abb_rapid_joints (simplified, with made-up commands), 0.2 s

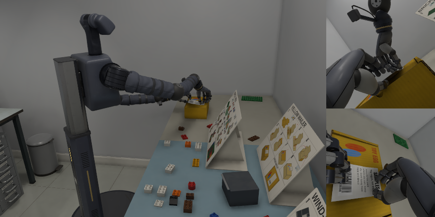R joints 67 10 -66 51 42 -53 28, 741 -49 99, 5 2 -100, 97 24 6, 21, tips 16 29 124, 21 65 125, 4 65 125, -12 66 122, -28 67 109. L joints 28 13 -28 67 -44 26 62, 682 31 107, 68 -55 -49, -29 40 -87, 15, tips 15 -30 125, 21 -60 125, 4 -60 125, -13 -61 121, -27 -63 109. Torso joints 719. Base. Camera -397 -1396 726, 48 80 -36, 84 -53 -5
T_ROB_R: MoveAbsJ [66.7,9.6,-65.9,51.0,42.2,-53.3,28.3], v10, fine, tool0;
T_ROB_R: g_MoveTo 20.9;
T_ROB_R: Set_thumb [15.5,29.2,124.3];
T_ROB_R: Set_index [21.1,64.9,124.9];
T_ROB_R: Set_middle [3.9,65.2,125.4];
T_ROB_R: Set_ring [-12.3,65.5,121.8];
T_ROB_R: Set_little [-27.5,67.2,109.4];
T_ROB_L: MoveAbsJ [27.9,12.8,-28.0,67.3,-44.4,25.7,62.1], v10, fine, tool0;
T_ROB_L: g_MoveTo 15.4;
T_ROB_L: Set_thumb [15.3,-29.8,124.7];
T_ROB_L: Set_index [20.9,-60.3,125.4];
T_ROB_L: Set_middle [4.1,-60.2,125.1];
T_ROB_L: Set_ring [-12.7,-60.7,121.1];
T_ROB_L: Set_little [-27.2,-63.0,109.5];
Set_torso [719.5];
Set_base [0.0,0.0,0.0];

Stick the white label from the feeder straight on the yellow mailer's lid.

T_ROB_R: MoveAbsJ [66.2,9.4,-66.1,50.3,41.9,-52.5,28.4], v30, fine, tool0;
T_ROB_R: Set_thumb [17.0,29.5,123.5];
T_ROB_R: Set_index [21.1,65.1,125.5];
T_ROB_R: Set_middle [3.8,65.2,124.8];
T_ROB_R: Set_little [-27.6,67.8,109.3];
T_ROB_L: MoveAbsJ [25.7,15.5,-28.1,71.2,-43.9,25.2,63.4], v100, fine, tool0;
T_ROB_L: g_MoveTo 16.7;
T_ROB_L: Set_thumb [14.9,-29.0,124.7];
T_ROB_L: Set_index [20.8,-60.3,125.4];
T_ROB_L: Set_middle [4.1,-60.1,125.0];
T_ROB_L: Set_ring [-12.8,-60.8,121.1];
T_ROB_L: Set_little [-27.7,-63.4,109.5];
